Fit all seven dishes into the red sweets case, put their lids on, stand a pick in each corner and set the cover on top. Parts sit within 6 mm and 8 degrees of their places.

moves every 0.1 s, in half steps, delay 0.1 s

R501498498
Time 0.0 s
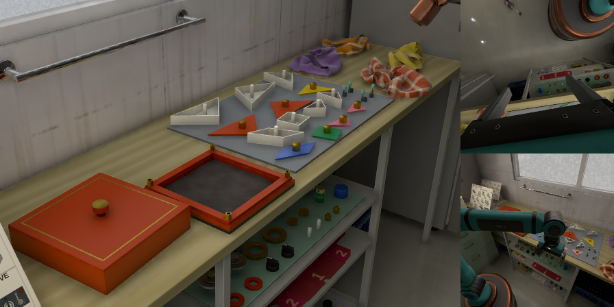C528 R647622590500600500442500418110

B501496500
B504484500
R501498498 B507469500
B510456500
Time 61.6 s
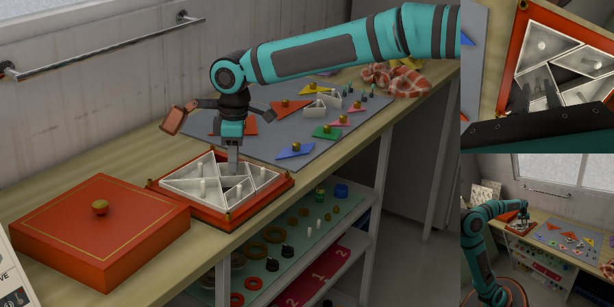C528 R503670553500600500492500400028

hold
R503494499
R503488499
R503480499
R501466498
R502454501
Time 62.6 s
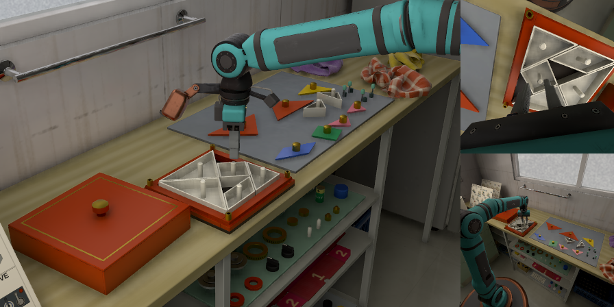C528 R505660556500600500492500400028

R565482591
R573490606
R578494613
R581496617
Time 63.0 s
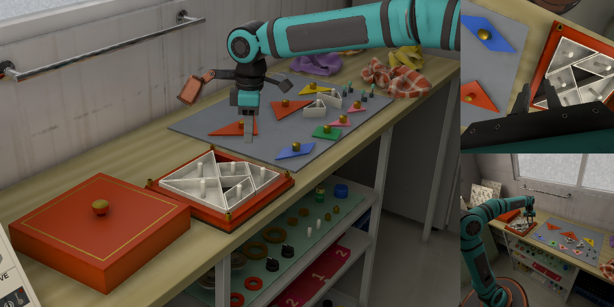C528 R515658571500600499492499400028

R581498617
R581498617
R580498619503502499500
R582498620
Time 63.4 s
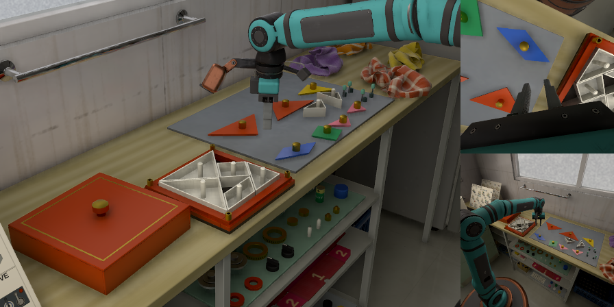C528 R528658590500600499492499400028

R582498620
R583500618
R581498617
R581498617
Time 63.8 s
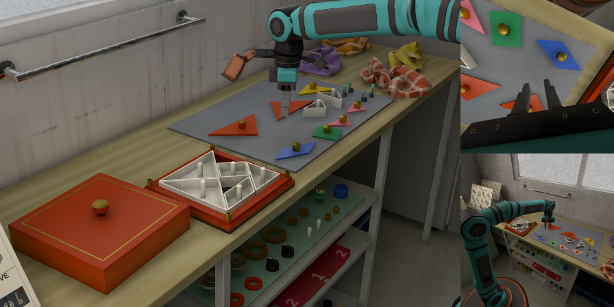C528 R540658610500600500491500400028

R581498617
R580498619
R581500617
R577502615
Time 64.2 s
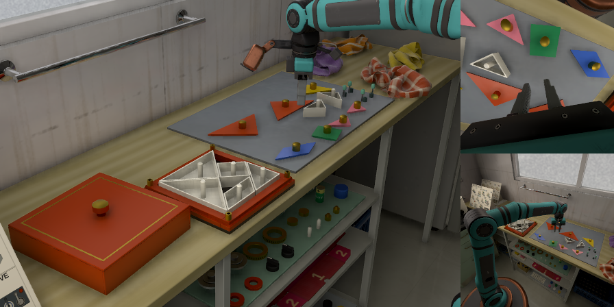C528 R553658629500600500491500400028

R573508606
R566514593
R551520570
R534522547
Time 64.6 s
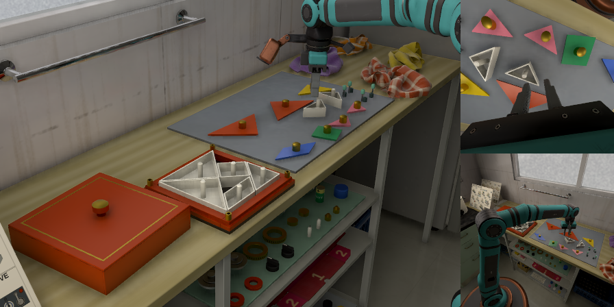C528 R563660645500600500491500400028

R519518524
R508514511
R504508502500502500500
R501504498
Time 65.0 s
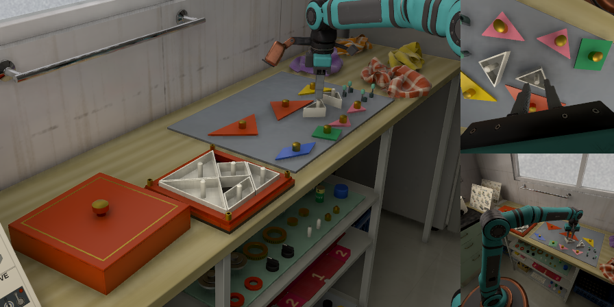C528 R565663649500600500491500400028

hold
hold
hold
R501500498
R501506498
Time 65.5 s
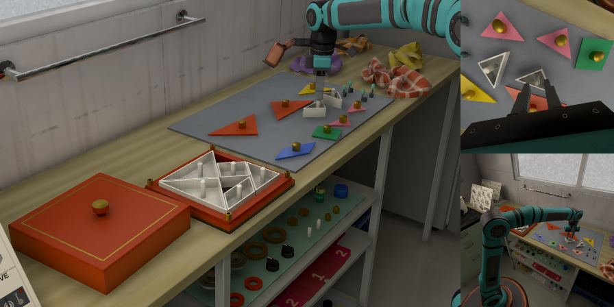C528 R565664649500600500491500400028

R501514498
R501522498
R499526497
R499524497
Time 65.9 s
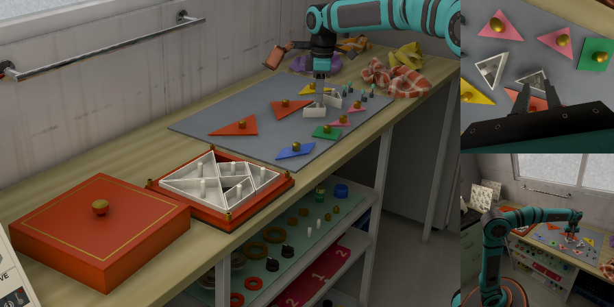C528 R566667649500600500491500400028

R499516497
R501510498
R501504498500500500472
hold
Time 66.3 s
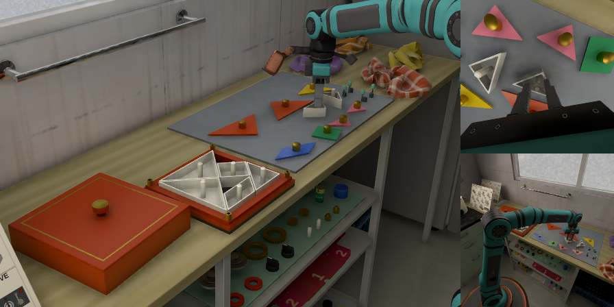C528 R565670649500600500491500400028

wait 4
R502496496
R502490496
R500478496
R497462494500502500500
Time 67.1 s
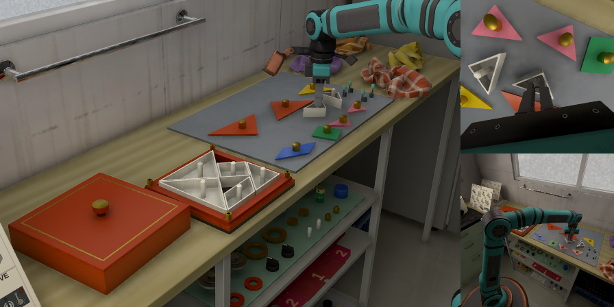C528 R566669649500600499491499400011

R490448485502506501500
R476438469502514501500
R461434450500524500500
R442440429500536500500
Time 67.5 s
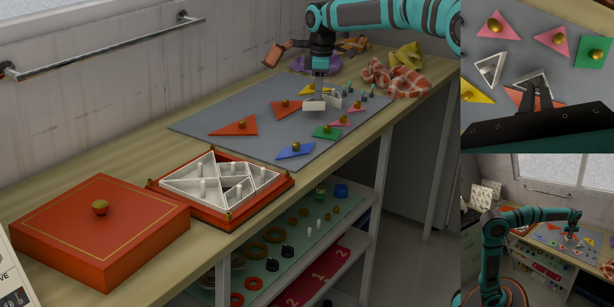C528 R563662646500600500486500401011

R429450415500544500500
R421464404500550500500
R419478401500552500500
R418490398500552500500
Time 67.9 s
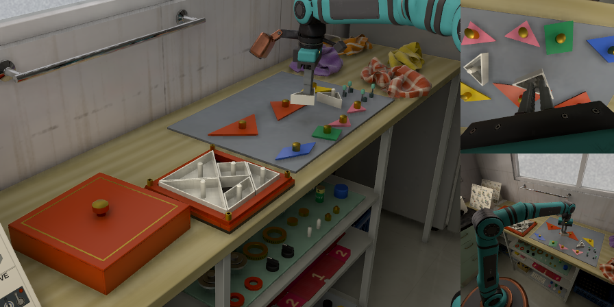C528 R552654633500600500462500407011

R418494398500552500500
R418496398499552502500
R416496397499552502500
R416496397499552502500
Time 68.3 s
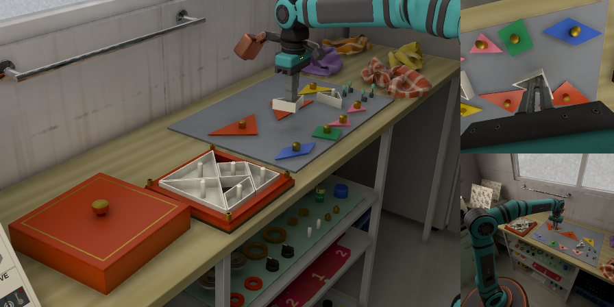C528 R539654617500600500437500422011

R416496397500552500500
R418498398500552500500
R418498398500552500500
R418496398499552502500
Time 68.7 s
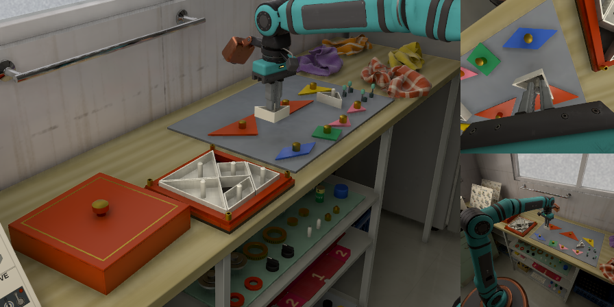C528 R526654601501600500418500443011

R418496398499552502500
R418496398500554500500
R417498400500554500500
R419498401500552500500
